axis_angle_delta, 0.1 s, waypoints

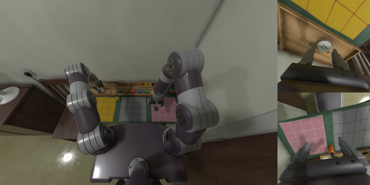R 326 -126 152, 0 0 -100, 0 100 0, 94. L 546 385 66, 23 8 -97, -31 95 0, 57. Base. Head 0 58. Camera 12 1 845, 53 0 -85, 0 -100 0

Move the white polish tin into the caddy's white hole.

right position: 0.0 0.0 0.0; rotation: 0.61 -0.79 -0.04 0.1
left position: 0.0 -0.1 -0.7; gripper: 5.6
base: 0.0 0.0 0.1
head: 0.7 -0.6
